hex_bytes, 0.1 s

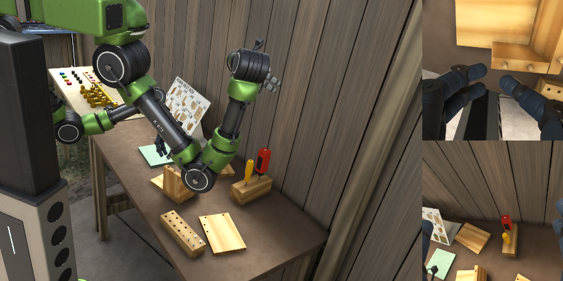R 171 309 1006, 48 45 76, 77 21 -61, 126, tips 0 -75 145, 12 74 146, -12 74 147. L -106 736 1189, -1 100 0, 75 0 -67, 13, tips 0 16 146, 12 -14 146, -12 -14 146. Base. Camera 1781, 5 48 88, 99 -11 0

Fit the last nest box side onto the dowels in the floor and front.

70B8AE82475C7D08E6000800800800800800800800800800800800800800800800E4F800800800800800800800800800800800800
